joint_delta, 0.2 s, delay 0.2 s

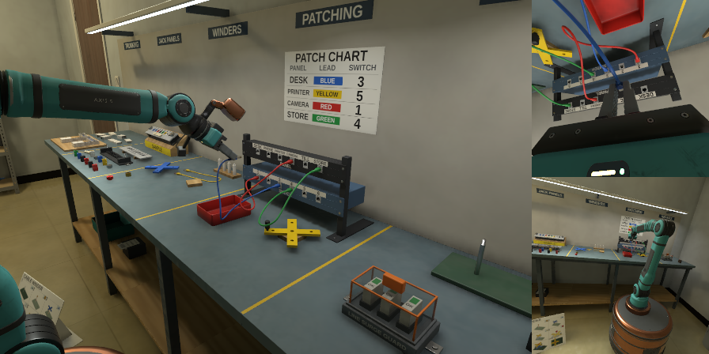R joints 44 -15 114 -12 34 16, 480 -438 1028, 45 -59 -67, 80 61 0, 12. Base. Camera -508 -619 1284, 95 7 -31, 7 -100 0

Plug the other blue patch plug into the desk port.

R506559453699471235489 B500500500
